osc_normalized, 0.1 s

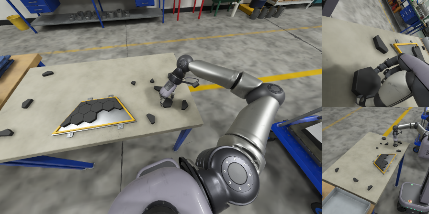R 403 -169 16, 0 0 -100, -29 96 0, 33, tips 13 9 104, 13 71 105, 6 37 57, -8 34 51. Base. Head -21 58. Camera 115 -27 475, 50 -19 -85, -36 -93 0

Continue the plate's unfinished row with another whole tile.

[0.002, 0.006, 0.050, 0.002, 0.002, -0.014, 0.55, 0.000, 0.000, 0.000, 0.000, 0.000, 0.000, 0.000, 0.000, 0.000, 0.000, 0.000, 0.000, 0.000, 0.000, 0.000, 0.000, 0.000]
